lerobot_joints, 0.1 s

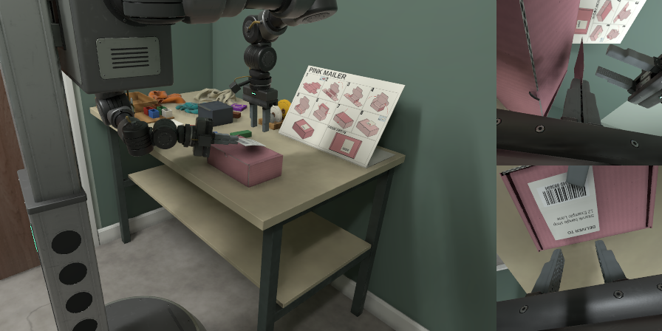R joints 91 -1 -112 92 -68 -3 -3, 484 -9 149, 6 1 -100, -9 100 0, 44. L joints 11 17 -92 107 68 -17 -82, 396 1 113, 91 -38 -14, 16 2 99, 0. Torso joints 840. Base. Camera -177 -891 521, 52 74 -42, 83 -56 3
{"right_j1.pos": 91.3, "right_j2.pos": -0.8, "right_j3.pos": -112.2, "right_j4.pos": 91.7, "right_j5.pos": -67.5, "right_j6.pos": -2.6, "right_j7.pos": -3.1, "right_grip.pos": 40, "left_j1.pos": 10.6, "left_j2.pos": 17.3, "left_j3.pos": -91.9, "left_j4.pos": 107.5, "left_j5.pos": 68.4, "left_j6.pos": -17.1, "left_j7.pos": -81.6, "left_grip.pos": 0, "t1.pos": 839.9, "forward.pos": 0.0, "left.pos": 0.0, "turn_left.pos": 0.0}

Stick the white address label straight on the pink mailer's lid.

{"right_j1.pos": 88.2, "right_j2.pos": -1.4, "right_j3.pos": -113.8, "right_j4.pos": 90.2, "right_j5.pos": -66.0, "right_j6.pos": -5.1, "right_j7.pos": -3.9, "right_grip.pos": 40, "left_j1.pos": 10.3, "left_j2.pos": 17.6, "left_j3.pos": -91.8, "left_j4.pos": 103.3, "left_j5.pos": 67.2, "left_j6.pos": -15.5, "left_j7.pos": -77.9, "left_grip.pos": 0, "t1.pos": 839.9, "forward.pos": 0.1, "left.pos": 0.0, "turn_left.pos": 0.0}
